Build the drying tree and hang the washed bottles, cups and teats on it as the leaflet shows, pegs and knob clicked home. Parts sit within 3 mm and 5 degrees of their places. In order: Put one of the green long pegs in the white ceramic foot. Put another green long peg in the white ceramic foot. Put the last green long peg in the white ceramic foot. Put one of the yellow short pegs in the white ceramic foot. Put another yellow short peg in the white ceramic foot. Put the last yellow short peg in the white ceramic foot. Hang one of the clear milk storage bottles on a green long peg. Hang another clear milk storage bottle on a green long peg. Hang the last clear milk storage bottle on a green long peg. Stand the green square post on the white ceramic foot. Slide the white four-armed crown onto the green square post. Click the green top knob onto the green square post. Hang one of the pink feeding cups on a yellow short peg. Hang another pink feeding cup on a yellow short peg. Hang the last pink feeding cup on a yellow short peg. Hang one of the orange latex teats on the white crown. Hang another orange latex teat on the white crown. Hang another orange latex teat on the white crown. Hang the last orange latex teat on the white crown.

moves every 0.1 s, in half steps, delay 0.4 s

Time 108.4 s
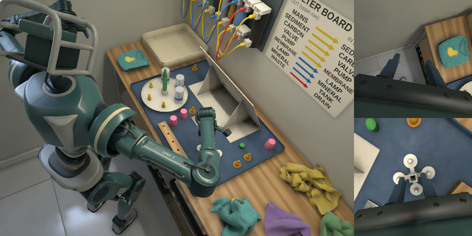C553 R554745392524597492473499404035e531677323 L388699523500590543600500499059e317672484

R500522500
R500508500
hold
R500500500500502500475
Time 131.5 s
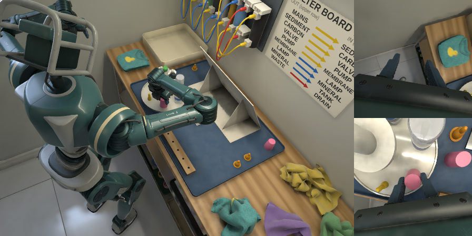C553 R498743454517597519580498440036e536673388 L388699523500590543600500499059e317672484

hold
hold
R500500500500500500510
R500500500500500500504
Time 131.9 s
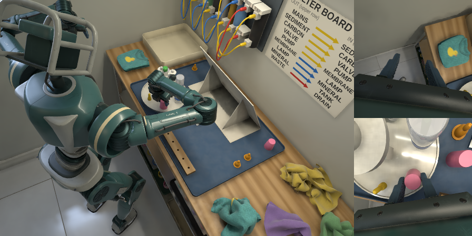C553 R498745454517597520580498440036e536675388 L388699523500590543600500499059e317672484

hold
hold
R500500500500500500509
hold
hold
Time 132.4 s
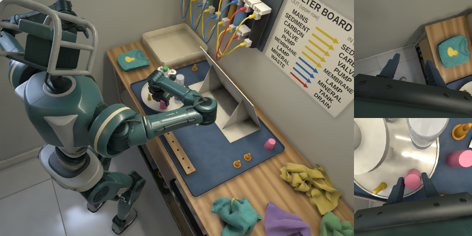C553 R498745454517597520580498440040e536675388 L388699523500590543600500499059e317672484

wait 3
R500478500
R503456497
R517440482502504498500e507464474
R535436464503506497506
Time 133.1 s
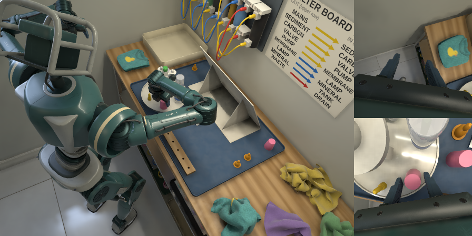C553 R498745454517597520580498440049e536675388 L388699523500590543600500499059e317672484

R556452445505508497500
R569478430505508497500
R574496425505508495500
R573504423503508495500
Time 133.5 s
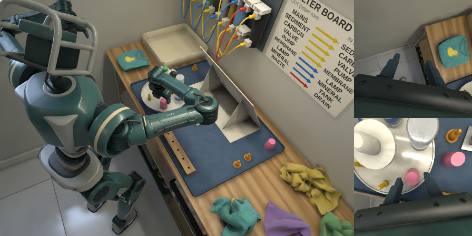C553 R499737453517596520579498439049e537671385 L388699523500590543600500499059e317672484

R573508423503508495500e495510382
R573508423505510495500
R576508426505510495500
R579510428503508495500
